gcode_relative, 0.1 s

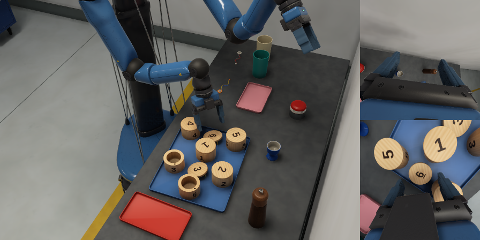R 541 20 80, 36 -1 -93, -10 -99 -3, 84. L 736 254 451, 75 4 -66, 44 -77 45, 94. Camera 1418 -508 1146, -64 29 -71, 47 88 -6

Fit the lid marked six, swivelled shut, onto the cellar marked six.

T1 G91 G1 X4.9 Y-0.5 Z-12.3
T2 G91 G1 X0.1 Y0.0 Z0.0
